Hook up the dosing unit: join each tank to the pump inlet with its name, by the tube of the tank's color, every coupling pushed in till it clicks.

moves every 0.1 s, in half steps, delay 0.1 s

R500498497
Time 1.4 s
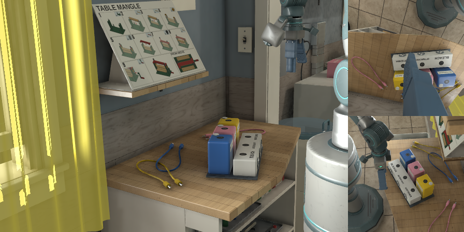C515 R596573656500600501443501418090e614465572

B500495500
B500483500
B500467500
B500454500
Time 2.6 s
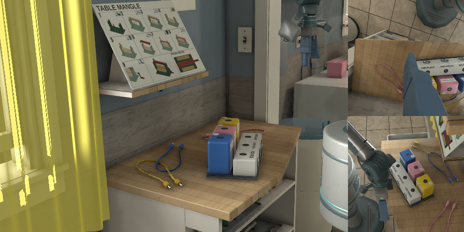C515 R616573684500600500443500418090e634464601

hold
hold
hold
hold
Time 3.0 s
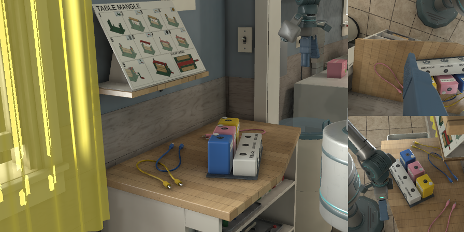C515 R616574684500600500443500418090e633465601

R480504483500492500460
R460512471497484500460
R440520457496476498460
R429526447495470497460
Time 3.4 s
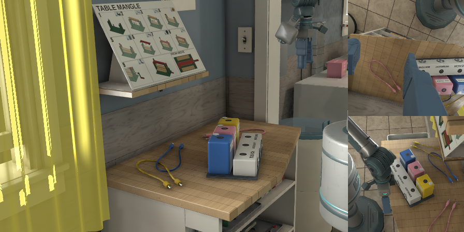C515 R611575681501600499449500414059e632464600

R421528441495464497473
R417530436493462498500
R414530436493458498500
R414532436493456498500
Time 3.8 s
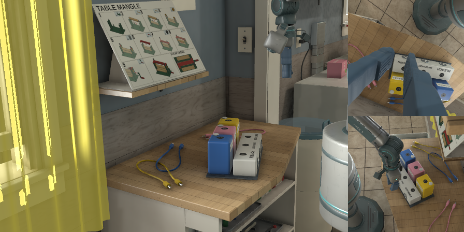C515 R593582668504600496473497404022e627465600

R414532436493456498500
R414532436493456501500
R413532435493454501500
R416532435493454498500
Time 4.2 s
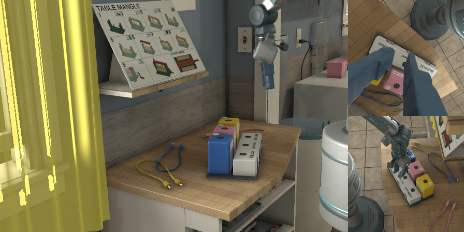C515 R575589656508599493506493400022e619467601

R416532435493452498500
R414534436494452500500
R414534436494452500500
R417534436493452498500
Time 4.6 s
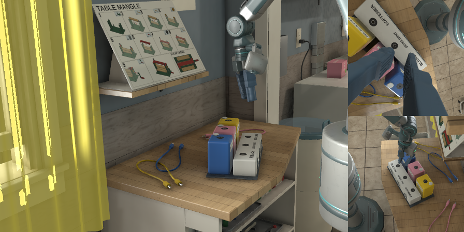C515 R557597642513599494539489409022e607470602

R417534436493452498500
R417536436494452500500
R417536436494450500500
R419538438496450498500
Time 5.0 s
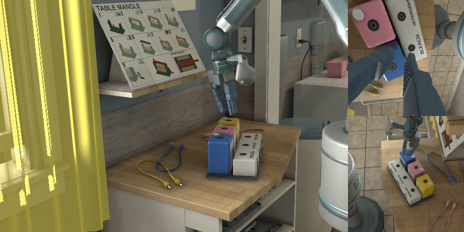C515 R539605629518598495568484429022e592476600

R419538438496450498500
R419540438494448500500
R420542439493446498500
R421544441495446497500
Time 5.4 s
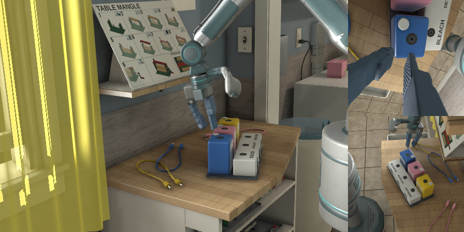C515 R521613615522598500589480460022e577485596

R422548443496444498500
R428550443496442498500
R436552449495442497500
R443552457493444495500
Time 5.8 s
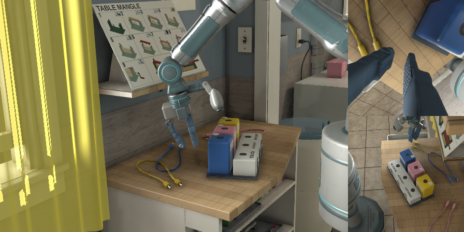C515 R505624603524597506597476500022e562497588

R454552468495450494500
R469550476495458494500
R485546489496470495500
R497538497497482497500
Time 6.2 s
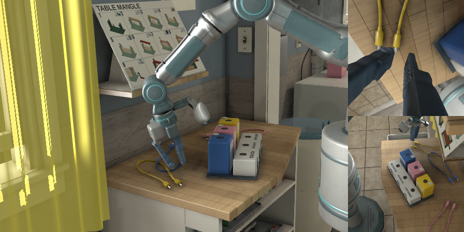C515 R496636596526596511589471534022e552510583

R503522500499492498500
hold
hold
hold
hold
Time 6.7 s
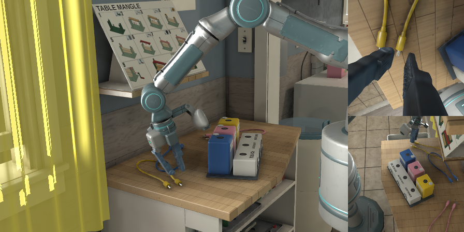C515 R496640596527595512587470539022e549515582

hold
R504494502
hold
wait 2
R498514513
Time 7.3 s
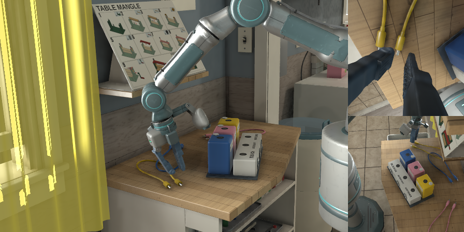C515 R496640596527595512587470539022e550514583

R495534525
R497550531
R501550526
R507542515
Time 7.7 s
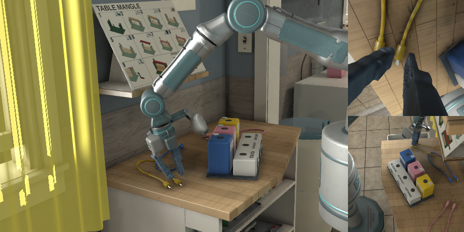C515 R495646600527595512587470539022e547520585

R509530508500498503500
R508514504
hold
R504504502502500499494
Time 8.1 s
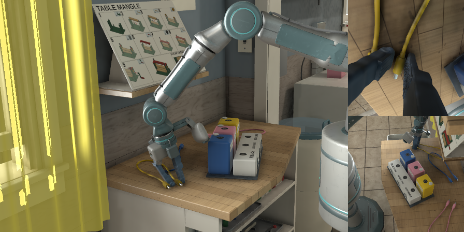C515 R495653602526596512587471540022e546523586

hold
hold
hold
R506498500500502500484
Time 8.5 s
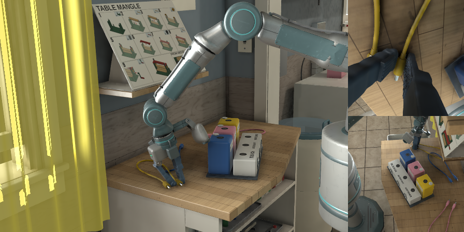C515 R495653603526596513587471540016e546524586

hold
hold
hold
hold
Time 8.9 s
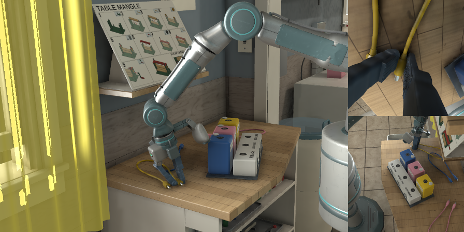C515 R496653603526596513587471539013e546523586

hold
R503478500498498501500
R504458499500496506500
R506452498502488521500
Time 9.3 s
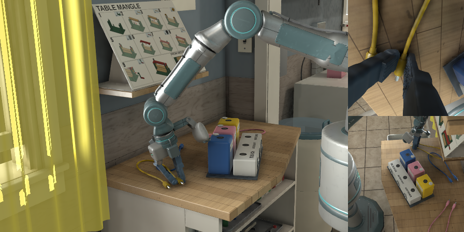C515 R496651603526596512587471540013e546523586

R513458494503480534500
R519460492501474544500
R524460488498470547500
R529460481493470548500
